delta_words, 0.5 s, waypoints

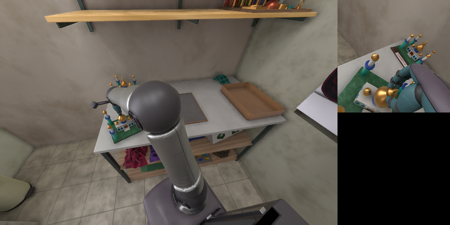R -306 498 496, -3 100 1, -50 -2 86, 15, tips 14 30 123, 23 60 125, 6 60 125, -10 43 56, -22 41 51. Base. Camera 1466, 0 71 71, 100 0 0

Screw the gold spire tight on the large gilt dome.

R right 1 down 4 cw 59 tipright 1 close 14t502519493i499491497m500490496r500500500l501499501 B500500500
